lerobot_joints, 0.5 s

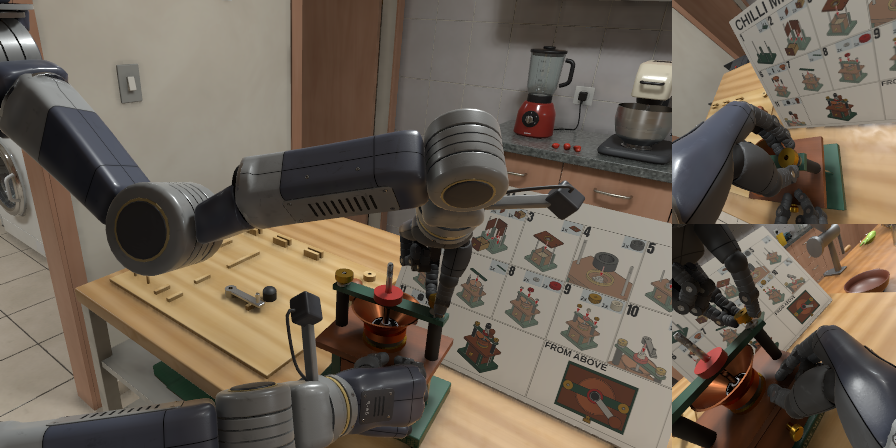R joints 66 -19 -62 99 37 -32 16, 512 -36 988, 44 80 -41, 88 -48 1, 0, tips 19 34 124, 17 55 124, 6 44 73, -10 40 64, -21 40 58. L joints -45 66 19 41 -56 -106 86, 571 -31 1070, -1 0 -100, -42 -91 0, 17, tips 15 -30 124, 23 -62 125, 6 -61 125, -10 -43 56, -22 -42 51. Torso joints 702. Base. Camera 270 -473 1392, 31 86 -40, 94 -33 3
{"right_j1.pos": 65.7, "right_j2.pos": -19.1, "right_j3.pos": -61.7, "right_j4.pos": 98.7, "right_j5.pos": 37.4, "right_j6.pos": -32.1, "right_j7.pos": 15.7, "right_grip.pos": 0, "right_thumb_x.pos": 18.6, "right_thumb_y.pos": 34.3, "right_thumb_z.pos": 123.8, "right_index_x.pos": 17.3, "right_index_y.pos": 54.8, "right_index_z.pos": 123.6, "right_middle_x.pos": 6.3, "right_middle_y.pos": 43.8, "right_middle_z.pos": 72.8, "right_ring_x.pos": -9.7, "right_ring_y.pos": 40.1, "right_ring_z.pos": 64.4, "right_little_x.pos": -21.5, "right_little_y.pos": 39.5, "right_little_z.pos": 58.4, "left_j1.pos": -44.7, "left_j2.pos": 65.8, "left_j3.pos": 19.0, "left_j4.pos": 41.0, "left_j5.pos": -56.4, "left_j6.pos": -106.2, "left_j7.pos": 86.0, "left_grip.pos": 17, "left_thumb_x.pos": 14.6, "left_thumb_y.pos": -30.2, "left_thumb_z.pos": 124.5, "left_index_x.pos": 23.3, "left_index_y.pos": -62.2, "left_index_z.pos": 125.2, "left_middle_x.pos": 6.2, "left_middle_y.pos": -61.4, "left_middle_z.pos": 124.8, "left_ring_x.pos": -10.1, "left_ring_y.pos": -42.7, "left_ring_z.pos": 56.2, "left_little_x.pos": -21.9, "left_little_y.pos": -41.9, "left_little_z.pos": 51.1, "t1.pos": 701.8, "forward.pos": 0.0, "left.pos": 0.0, "turn_left.pos": 0.0}

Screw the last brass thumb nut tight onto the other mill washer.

{"right_j1.pos": 66.3, "right_j2.pos": -18.7, "right_j3.pos": -62.4, "right_j4.pos": 97.5, "right_j5.pos": 36.6, "right_j6.pos": -32.1, "right_j7.pos": 16.0, "right_grip.pos": 3, "right_thumb_x.pos": 15.5, "right_thumb_y.pos": 33.3, "right_thumb_z.pos": 124.0, "right_index_x.pos": 15.4, "right_index_y.pos": 60.0, "right_index_z.pos": 125.3, "right_middle_x.pos": 6.3, "right_middle_y.pos": 43.8, "right_middle_z.pos": 72.9, "right_ring_x.pos": -9.8, "right_ring_y.pos": 40.5, "right_ring_z.pos": 64.0, "right_little_x.pos": -21.3, "right_little_y.pos": 39.5, "right_little_z.pos": 58.5, "left_j1.pos": -46.4, "left_j2.pos": 55.0, "left_j3.pos": 18.7, "left_j4.pos": 61.5, "left_j5.pos": -49.7, "left_j6.pos": -96.0, "left_j7.pos": 57.1, "left_grip.pos": 2, "left_thumb_x.pos": 15.6, "left_thumb_y.pos": -44.2, "left_thumb_z.pos": 120.4, "left_index_x.pos": 22.2, "left_index_y.pos": -55.7, "left_index_z.pos": 123.3, "left_middle_x.pos": 5.9, "left_middle_y.pos": -53.6, "left_middle_z.pos": 121.3, "left_ring_x.pos": -10.6, "left_ring_y.pos": -42.1, "left_ring_z.pos": 55.9, "left_little_x.pos": -21.5, "left_little_y.pos": -41.9, "left_little_z.pos": 51.0, "t1.pos": 701.3, "forward.pos": 0.0, "left.pos": 0.0, "turn_left.pos": 0.0}
